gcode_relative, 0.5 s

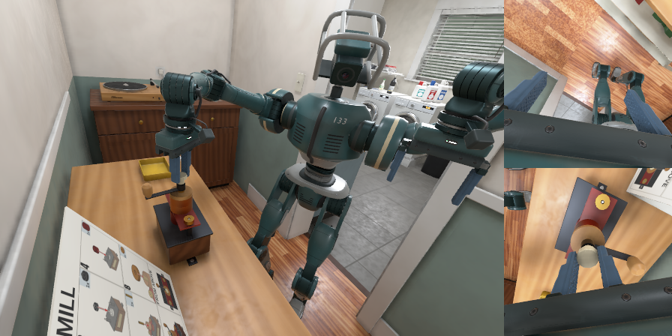R 583 -179 220, 0 -1 -100, 98 21 0, 28. L 357 312 316, 0 0 -100, 0 -100 0, 110. Base. Camera 912 220 529, -76 -45 -47, -56 82 13

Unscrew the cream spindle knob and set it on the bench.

T1 G91 G1 X0.2 Y0.4 Z3.8 A0.4 B0.4 C63.8 S17.8
